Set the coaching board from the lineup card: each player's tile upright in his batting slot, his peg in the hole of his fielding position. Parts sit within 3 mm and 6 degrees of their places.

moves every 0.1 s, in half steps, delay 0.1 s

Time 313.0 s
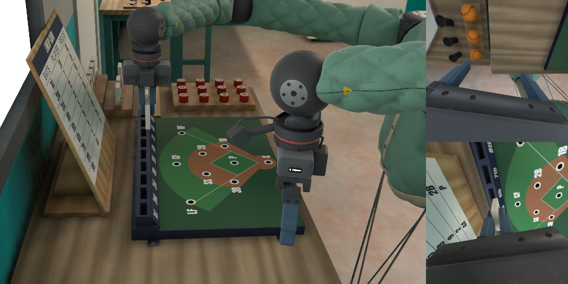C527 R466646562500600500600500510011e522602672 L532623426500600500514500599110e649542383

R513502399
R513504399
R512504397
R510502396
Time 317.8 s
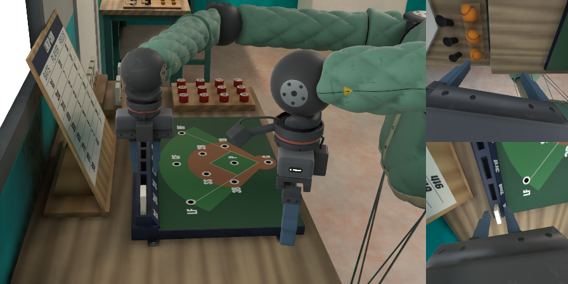C527 R471648509500600500599500510031e512601629 L532623426500600500514500599110e649541383

R504490607
R504496605
R502496606
R502496606
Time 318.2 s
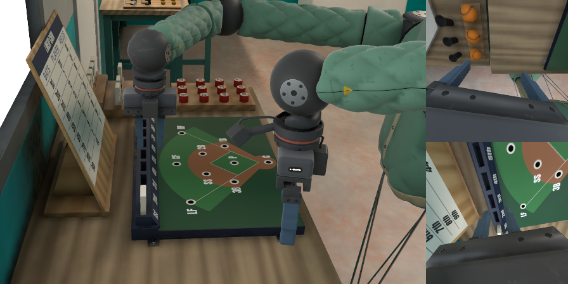C527 R471647533500600500599500510031e516602651 L532623426500600500514500599110e649542383

R498494610
R496496608
R494496610
R490496606
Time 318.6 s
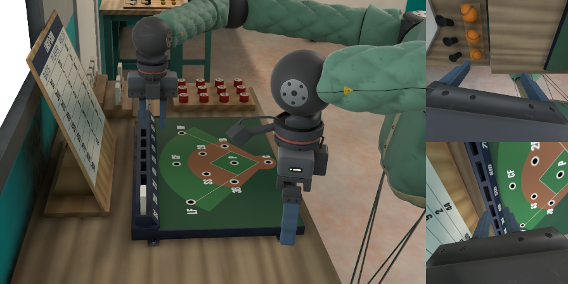C527 R470647557500600500599500510031e522602672 L532623426500600500514500599110e649542383

R486494605
R484494605
R480494607
R476496605
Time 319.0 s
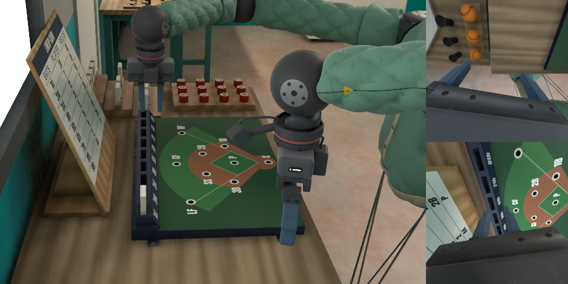C527 R466646580500600500599500510031e531603689 L532623426500600500514500599110e649542383

R473496600
R468496602
R467494600
R464494602
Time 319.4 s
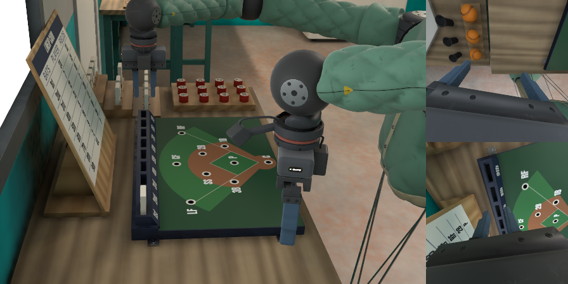C527 R459646602500600500599500510031e538604700 L532623426500600500514500599110e649542383

R461496599
R459496597
R455496595
R453496597
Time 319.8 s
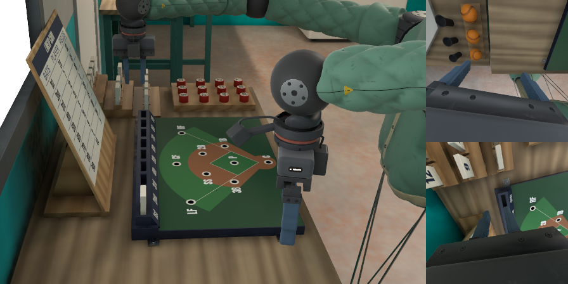C527 R449645624501600500599500510031e544604707 L532623426500600500514500599110e649542383

R451496595
R449496595
R447496592
R445494594
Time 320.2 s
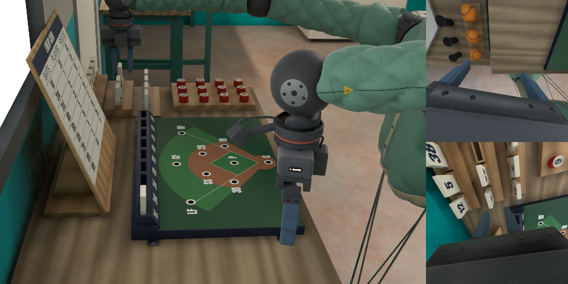C527 R438645645501600500599499510031e546604710 L532623426500600500514500599110e649542383

R445494590
R444496586
R441496588
R441498588
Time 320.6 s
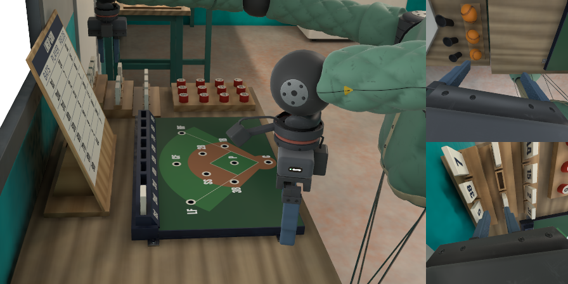C527 R425645664501600499599499510031e543603707 L532623426500600500514500599110e649542383

R446500580
R453500571
R460502557
R469506546
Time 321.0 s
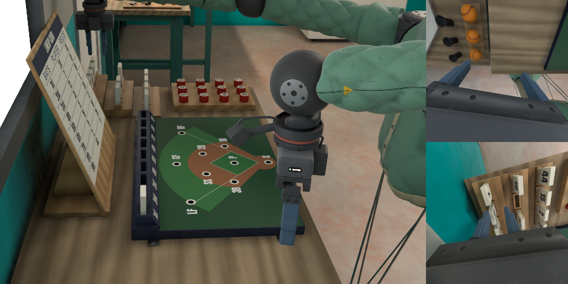C527 R413646680501600499600499510031e538602700 L532623426500600500514500599110e649542383

R480510531
R491510515
R498508506
hold
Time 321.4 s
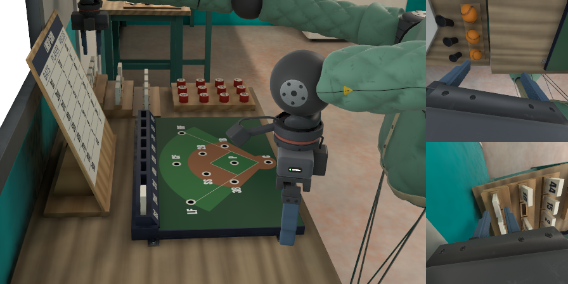C527 R410648685500600500600500510031e536603697 L532623426500600500514500599110e649542383

hold
hold
hold
hold
R504516500
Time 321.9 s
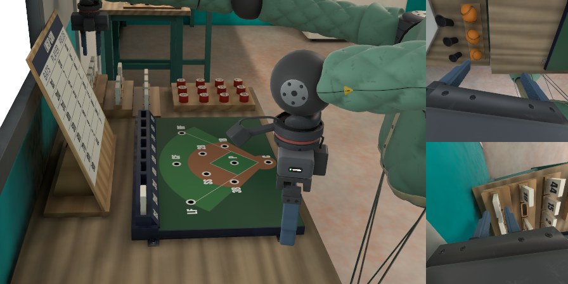C527 R410648685500600500599500510031e536603697 L532623426500600500514500599110e649542383

R506534500
R504544502
R502538502
R504528500
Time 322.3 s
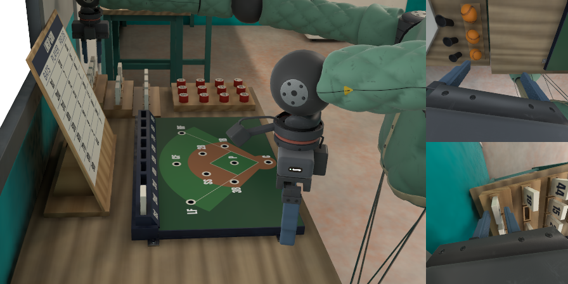C527 R410657684500600500599500510031e536607698 L532623426500600500514500599110e649542383

R504514500
hold
hold
R502498502500500500469
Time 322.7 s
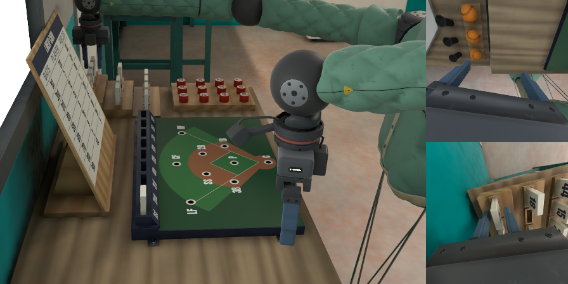C527 R410659684500600500599500510031e537608698 L532623426500600500514500599110e649542383

hold
hold
hold
hold
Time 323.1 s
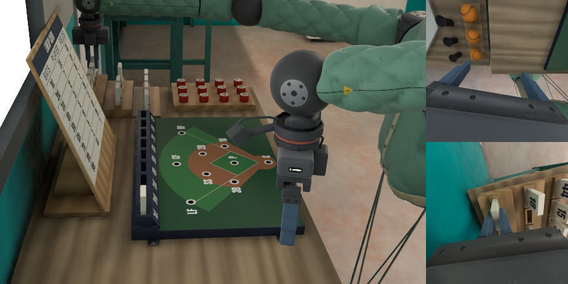C527 R410660684500600500599500510011e536608698 L532623426500600500514500599110e649542383

hold
R504478502
R504456502
R504430500
R506414498
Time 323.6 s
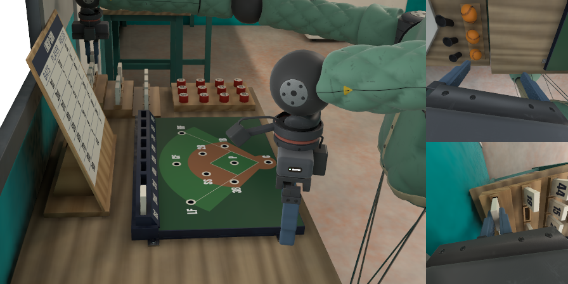C527 R410651684500600500599500510011e536604698 L532623426500600500514500599110e649542383

R513418487
R524434470
R542454447e511482513
R557470428
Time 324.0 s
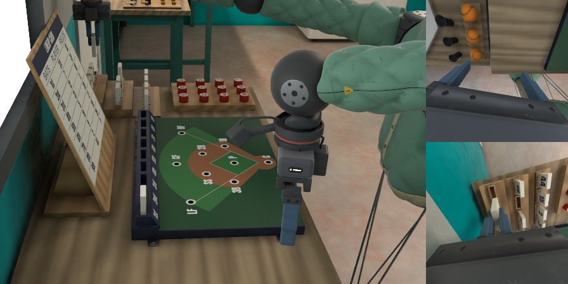C527 R415637677500600501599500510011e539598701 L532623426500600500514500599110e649542383

R564488418
R564500414
R565508409
R563508410
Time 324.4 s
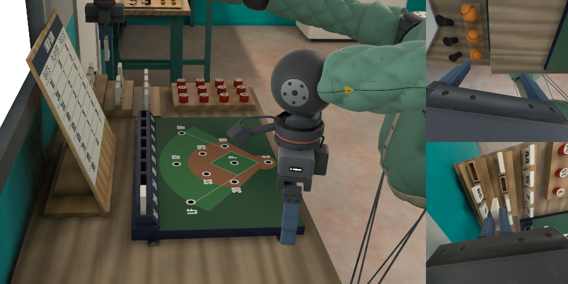C527 R429636658500600501599500510011e544598708 L532623426500600500514500599110e649542383

R563508406
R561508408
R561508408
R557506408
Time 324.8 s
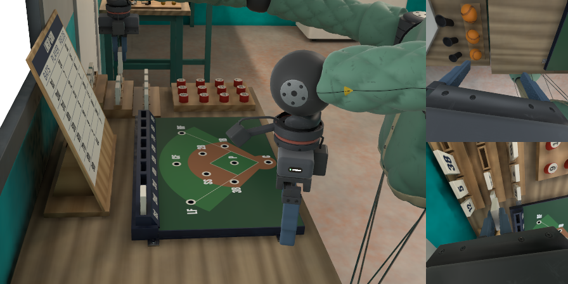C527 R442638638500600501599500510011e545600709 L532623426500600500514500599110e649542383

R555508402
R553508404
R549508403e476504470
R547506401
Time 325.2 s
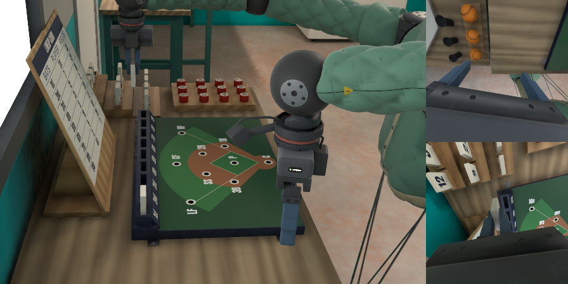C527 R453640616500600500599500510011e542601705 L532623426500600500514500599110e649542383

R543506401
R542508397
R536506398
R534506396
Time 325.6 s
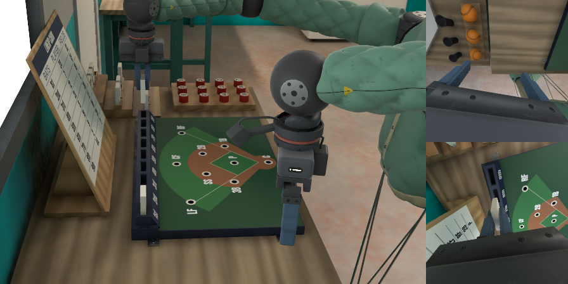C527 R461642593500600500599500510011e535602695 L532623426500600500514500599110e649542383

R530506396
R526506398
R522506393
R518506395e460502417
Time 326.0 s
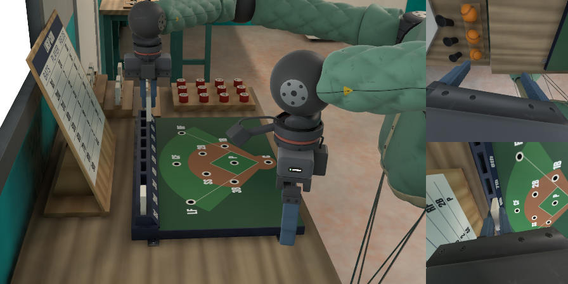C527 R466645570501600500599499510011e526603681 L532623426500600500514500599110e649542383

R516506393e462500413
R514506393
R510508394
R506506396
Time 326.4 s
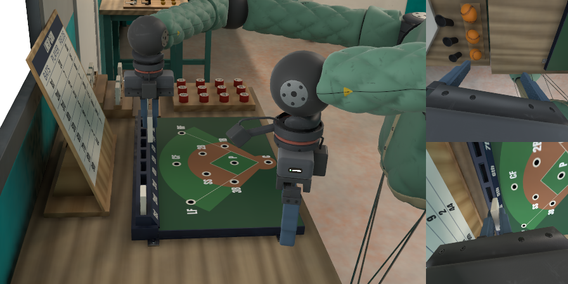C527 R469647545501600500599499510011e518602661 L532623426500600500514500599110e649542383

R506508396
R504508396
R503508408
R502510420
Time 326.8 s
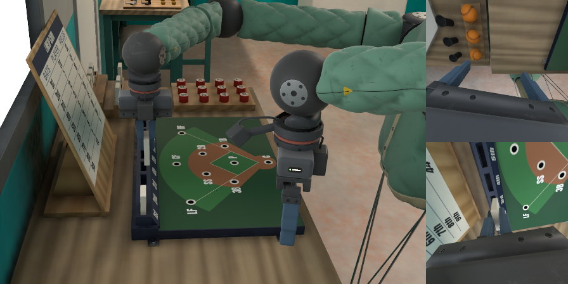C527 R469649523501600501599499510011e514603641 L532623425500600500514500599110e649542383

R503510436498500502500
R502512452
R502512474
R501510492
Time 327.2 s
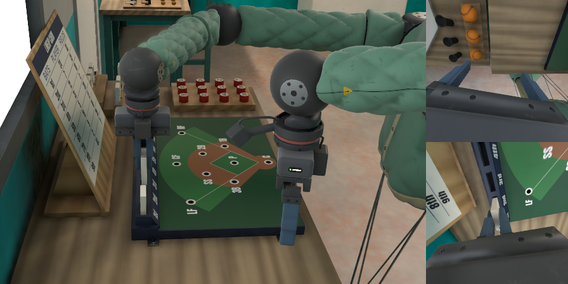C527 R469653511500600500600500510011e512605631 L532623426500600500514500599110e649542383

R502508500
R504508500
hold
hold
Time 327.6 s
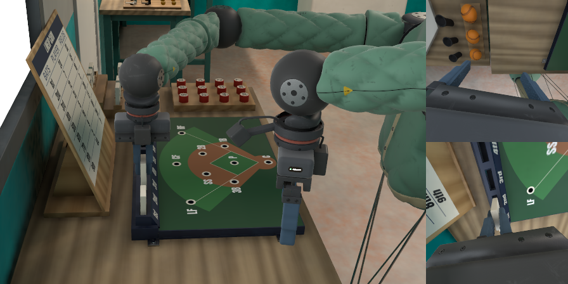C527 R469655511500600500599500510011e512606630 L532623426500600500514500599110e649542383

R502498502
hold
hold
hold
R502506502
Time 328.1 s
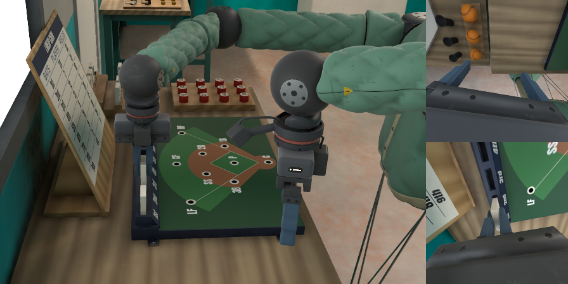C527 R469655511500600500599500510011e512606630 L532623426500600500514500599110e649542383

R500518502
R500524502
R502524502
R502524502
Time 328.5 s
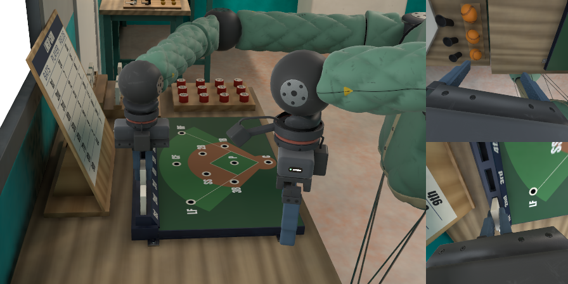C527 R468660511500600500599500510011e512609630 L532623426500600500514500599110e649542383

R502520502
R504514502
R504508502
R502502502
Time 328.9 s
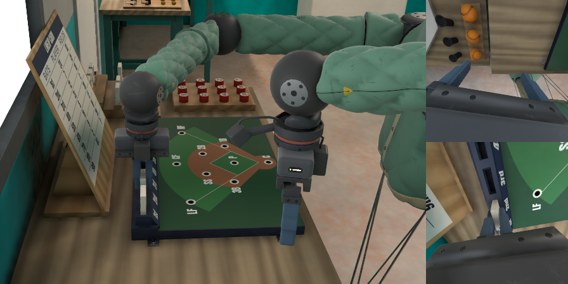C527 R469664511500600500599500510011e512611631 L532623426500600500514500599110e649542383

hold
hold
R502498502500500500520
hold
R502496502
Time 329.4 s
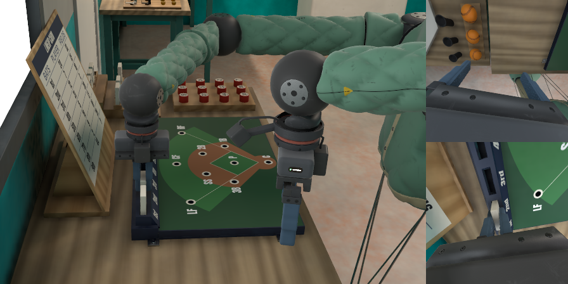C527 R468665511500600500599500510012e512611631 L532623426500600500514500599110e649542383

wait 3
R504496500
hold
R502490502
R502474502
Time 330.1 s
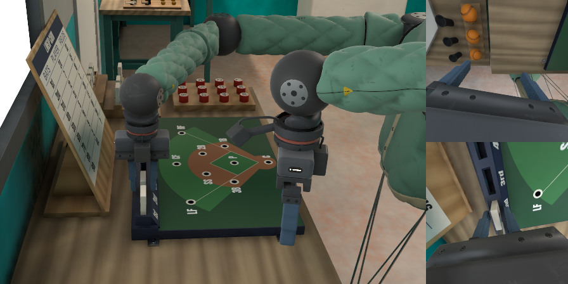C527 R468664511500600500599500510031e512611630 L532623426500600500514500599110e649542383

R504458502
R509440511
R514430521
R529436544
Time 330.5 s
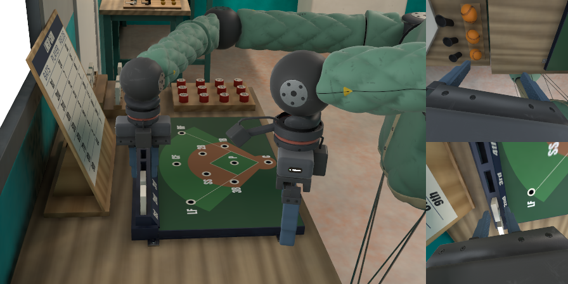C527 R470653513500600500599500510031e513605633 L532623426500600500514500599110e649542383

R545450567
R554468584
R558484590
R557492596
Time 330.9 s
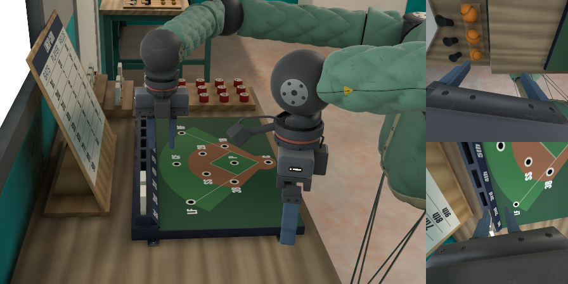C527 R481646530500600499599500510031e516602652 L532623426500600500514500599110e649542383

R553496596
R547498600
R540498607
R530496610
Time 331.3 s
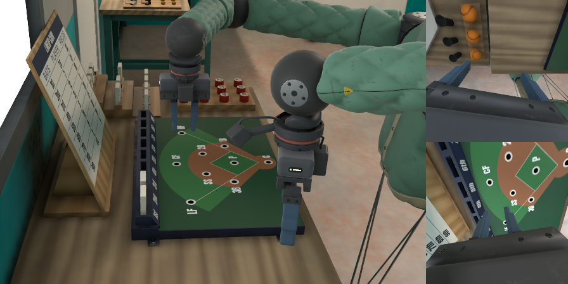C527 R491645552500600499599500510031e523603674 L532623426500600500514500599110e649542383

R518496612
R502498612
R486498605
R470496602
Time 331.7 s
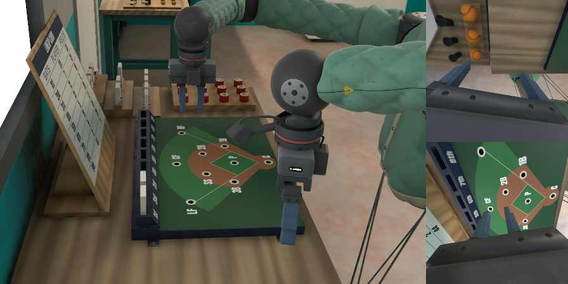C527 R491645576500600499599500510031e534604694 L532623426500600500514500599110e649542383

R457496599
R445496592e529500540
R435496588e524498532
R428496583e515498519 Le484506495
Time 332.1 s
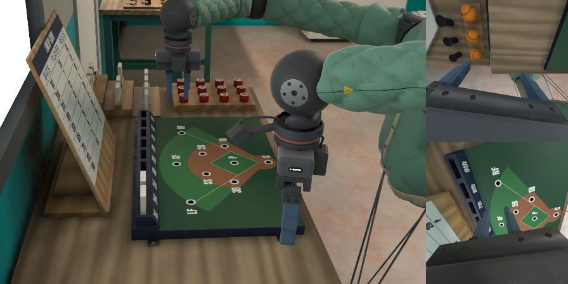C527 R479644597500600499599500510031e542604705 L532623426500600500514500599110e649541382

R424500575
R419496570
R415494566
R413496564
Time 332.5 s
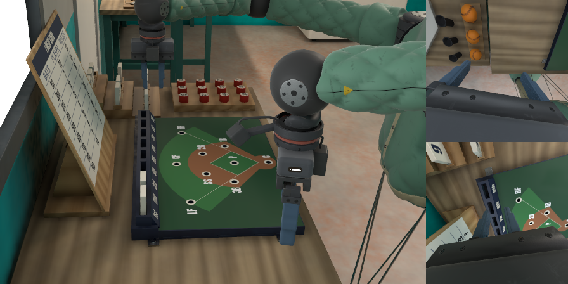C527 R461644612501600499599499510031e544604707 L532623426500600500514500599110e649542382

R411496560
R409498560
R408498557
R408498555
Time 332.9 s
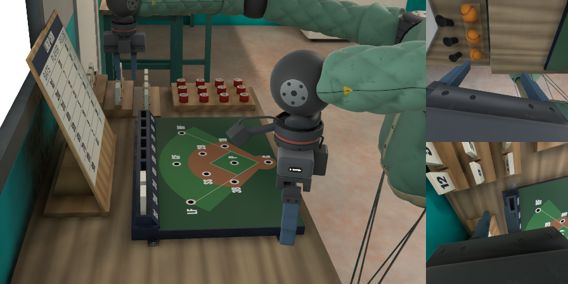C527 R440645626501600499599499510031e540604703 L532623426500600500514500599110e649542382

R412500552
R418502548
R427502541
R442504532
